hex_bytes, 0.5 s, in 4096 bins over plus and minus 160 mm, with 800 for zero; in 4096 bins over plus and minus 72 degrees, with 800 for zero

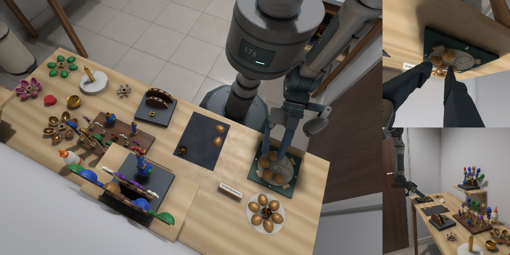R 299 645 225, -17 65 -74, 95 -8 -29, 31. Base. Camera 699, 2 89 45, 100 -3 0

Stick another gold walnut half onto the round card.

77B3D97ED9977CD966A11800800800
